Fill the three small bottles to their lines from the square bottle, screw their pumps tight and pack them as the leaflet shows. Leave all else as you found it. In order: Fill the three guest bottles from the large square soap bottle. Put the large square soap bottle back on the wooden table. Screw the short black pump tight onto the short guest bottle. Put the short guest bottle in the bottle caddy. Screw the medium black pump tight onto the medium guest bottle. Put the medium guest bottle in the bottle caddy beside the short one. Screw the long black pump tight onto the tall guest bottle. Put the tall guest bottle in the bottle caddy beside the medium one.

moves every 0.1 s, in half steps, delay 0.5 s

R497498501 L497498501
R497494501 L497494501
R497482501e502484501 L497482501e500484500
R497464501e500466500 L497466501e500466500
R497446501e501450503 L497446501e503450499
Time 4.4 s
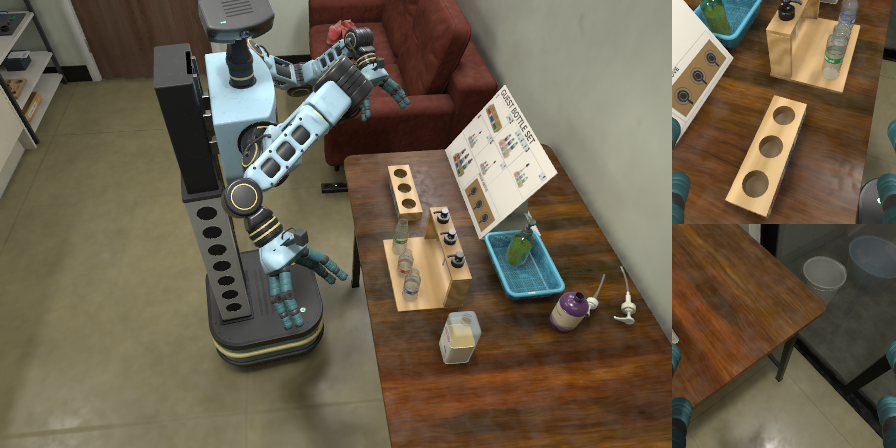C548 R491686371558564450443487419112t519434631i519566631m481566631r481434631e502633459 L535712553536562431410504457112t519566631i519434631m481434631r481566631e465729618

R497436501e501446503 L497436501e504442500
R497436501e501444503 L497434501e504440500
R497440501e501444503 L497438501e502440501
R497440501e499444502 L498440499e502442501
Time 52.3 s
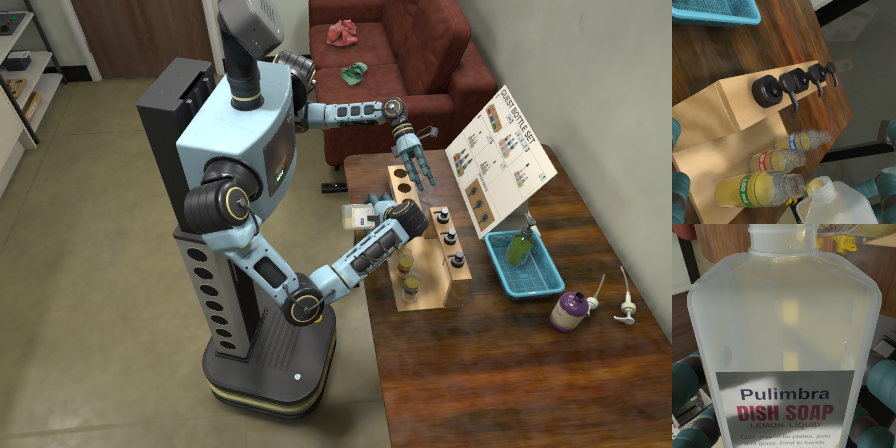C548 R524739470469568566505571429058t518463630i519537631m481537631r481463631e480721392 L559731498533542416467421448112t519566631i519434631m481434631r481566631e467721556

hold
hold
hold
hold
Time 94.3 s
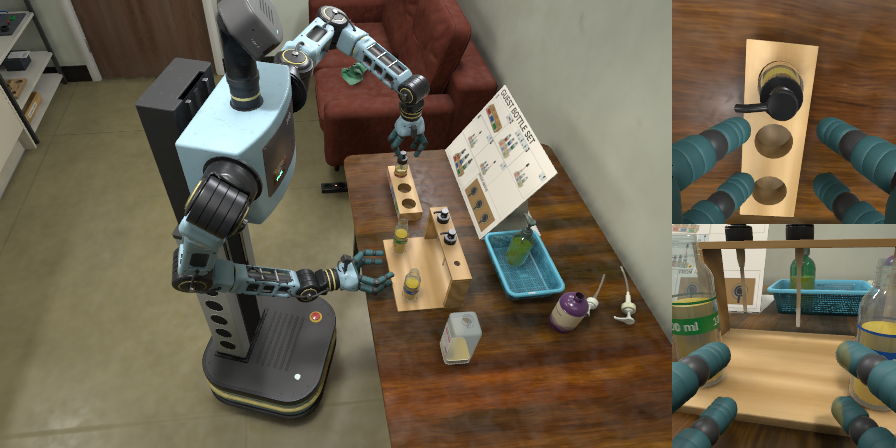C548 R532769448595504530530500405058t519463631i519537631m481537631r481463631e418726415 L555740539503600503595497529036t519526631i519474631m481474631r481526631e498666582

R505500432500508500500 L540494342498386500500t500501500i500499500m500499500r500501500
R505500432 L539500350496398497500t500497499i500505499m500505499r500495499
R504500442500506498500 L532502369496420497500t500501501i500499501m500499501r500501501
R503500458500506498500 L526504391495446495500t500497500i500505499m500505499r500495499
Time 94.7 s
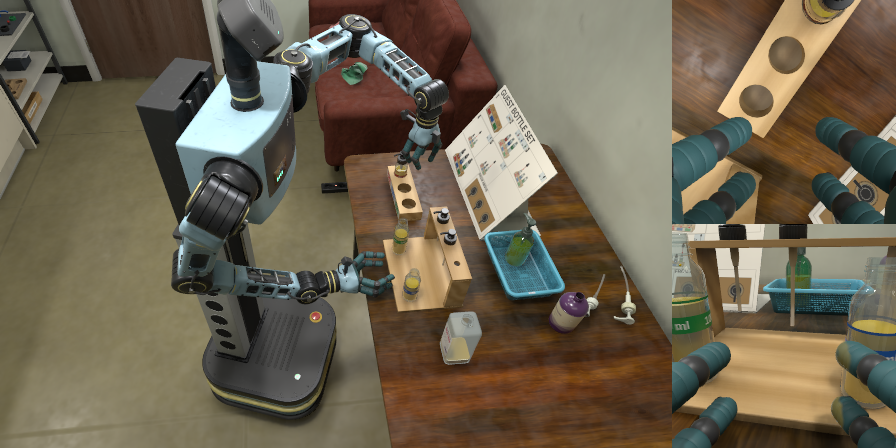C548 R533769445596505529529500404058t519463631i519537631m481537631r481463631e417725413 L562731515500600504566497575030t519523631i519477631m481477631r481523631e518667570

R500500474 L520504418493468495500t500494499i500509498m500510498r500490498
L513504445495482495500t500500501i500499501m500498501r500502501
L507504471m500495501r500505501
Lt500504501
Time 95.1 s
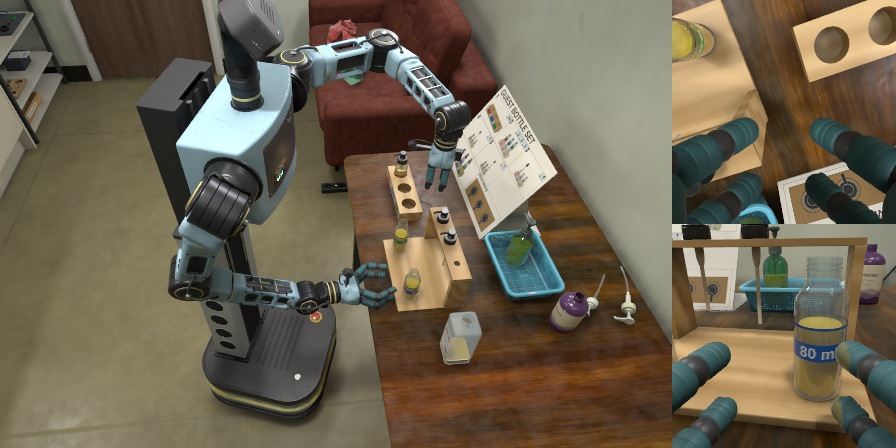C548 R534769434597505525525500403058t519463631i519537631m481537631r481463631e417726408 L569730489498600504509497600026t519522630i519479630m481480630r481520630e532669550

L501502496498500498500
hold
Li500499500
L498498500
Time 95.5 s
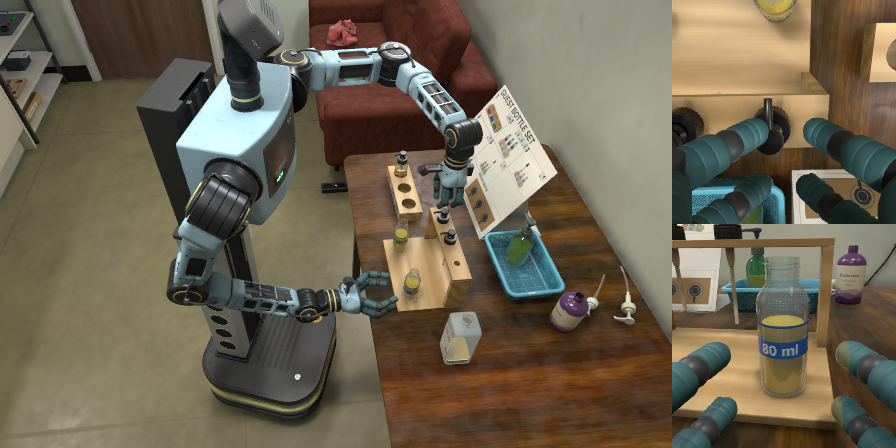C548 R534769430597504523523500403058t519463631i519537631m481537631r481463631e417726407 L573731476499600501490499599020t519519631i519483630m481484630r481516630e536670542

R500498500 L498500500
R508498501 L498508500
R517498505 L498518500
R533500509 L498534500
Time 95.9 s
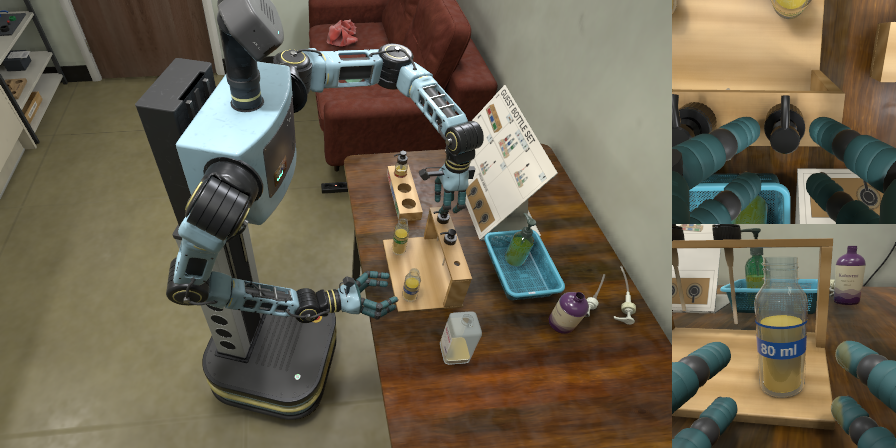C548 R534769430597504523523500403058t519463631i519537631m481537631r481463631e417726407 L573731475500600500489500599027t519522631i519479631m481478631r481522631e536670541

R545500511 L498548500
R553502513 L498552502
R553502513t500505500i500495500m500495500r500505500 L498550502t500495500i500506500m500505500r500495500
R545502511 L498536500
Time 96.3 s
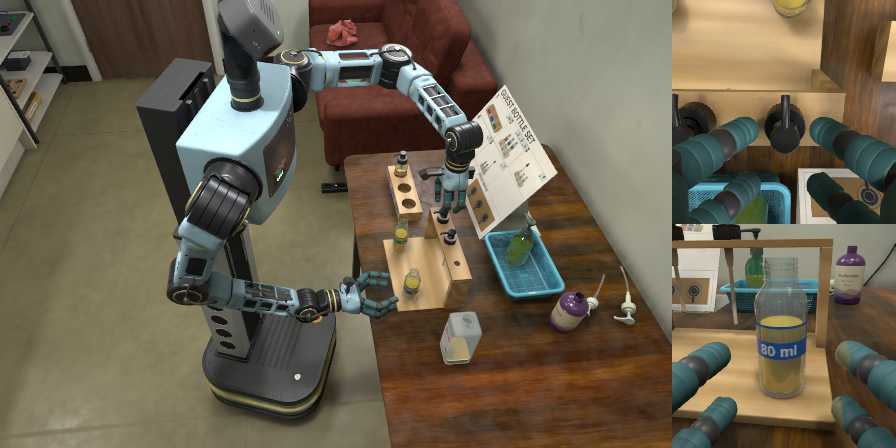C548 R535769430597504523523500403058t519463631i519537631m481537631r481463631e418726408 L573732475500600500489500599028t519522631i519478631m481478631r481522631e536670541

R535500510t500505500i500495500m500495500r500505500 L498524500t500495500
R523498506t500505500i500495500m500495500r500505500 L496512499t500495500i500506500m500505500r500495500
Rt500505500i500495500m500495500r500505500 Lt500495500i500506500m500505500r500496500
R504500501t500505500i500495500m500495500r500505500 Lt500495500i500506500r500496500
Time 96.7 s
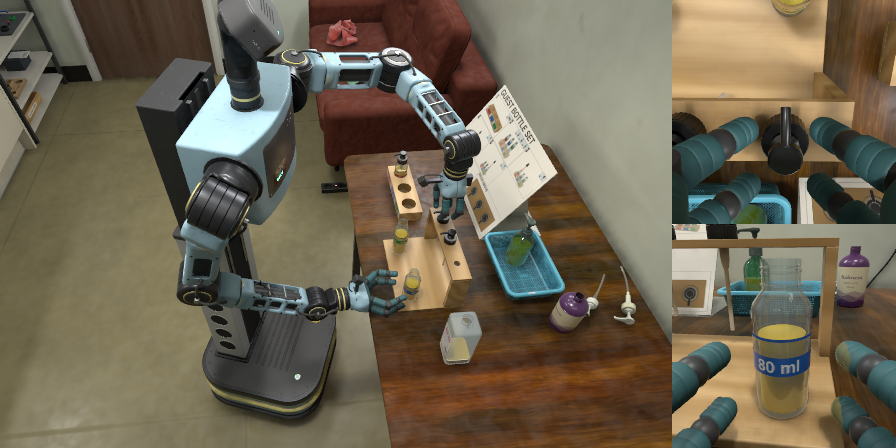C548 R542769432597504523523500403058t519463631i519537631m481537631r481463631e425729409 L573740475500600500489500599028t519522631i519478631m481478631r481522631e535674541

Rt500504500i500495500m500495500r500505500 Lt500495500i500506500m500505500r500495500
Rt500504500i500495500m500495500r500505500 Lt500499500i500502499m500502500r500499500
Rt500499500i500501500m500499500r500502500 L498496500t500494497i500510495m500510496r500490496
Rt500505499i500492498m500492498r500508498 L498488500t500489495i500518491m500518492r500482492
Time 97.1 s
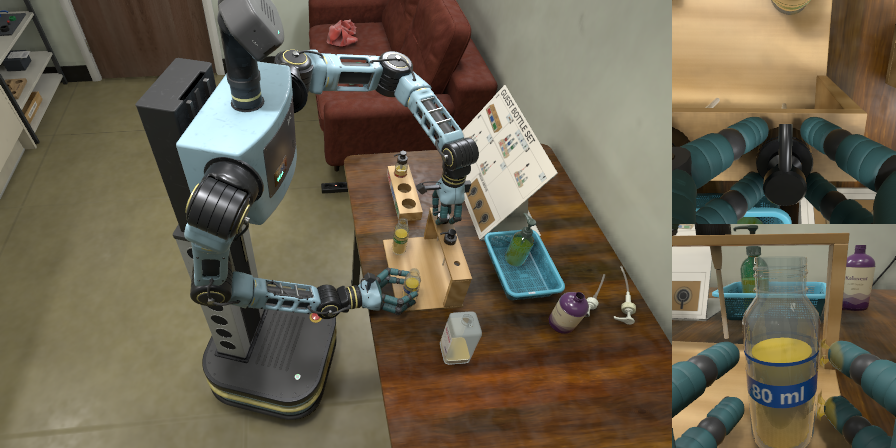C548 R548769433597504523523500403046t519469631i519531631m481531631r481469631e429730409 L573744475500600500489500599014t519515631i519485631m481484631r481516631e535675540

Rt500511497i500483495m500483495r500517495 L498476500t500486493i500522488m500522489r500478489
Rt500516496i500476492m500476492r500524492 L498452500500502500500
L498428498i500519490m500519490
Rt500514496 L498404498500508500500i500519490
